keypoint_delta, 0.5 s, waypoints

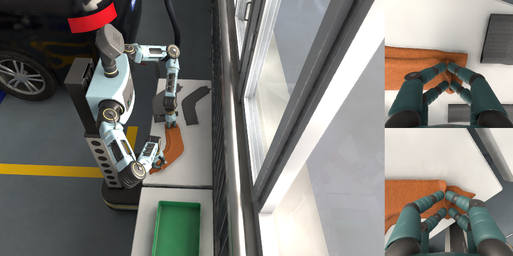R -181 1426 843, -2 100 -2, -69 -3 -73, 0, tips 19 -15 130, 19 1 130, -19 6 132, -19 -10 132. L -111 1435 1140, 1 100 0, -21 0 98, 0, tips 19 4 131, 19 -12 131, -19 -7 128, -19 9 128. Base. Camera 1462, 1 79 62, 100 -2 0

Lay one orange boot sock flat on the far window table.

R567483569442489440444476442t500514494i500480487m500475484r500526485 L500500500500501496498501505t500483491i500524488m500516491r500484491 B500500500
